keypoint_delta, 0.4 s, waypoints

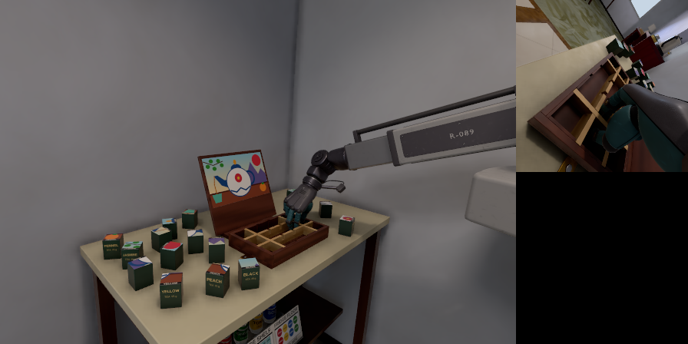R 139 373 864, -12 98 17, -66 5 -75, 19, tips 15 30 122, 24 64 123, 7 64 122, -8 28 69, -17 31 60. Base. Camera 390, 1 22 98, 100 -4 0

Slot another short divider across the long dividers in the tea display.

R500497500502500504496500498t500500500i500503501m500500500r499502508l500501510 B500500500
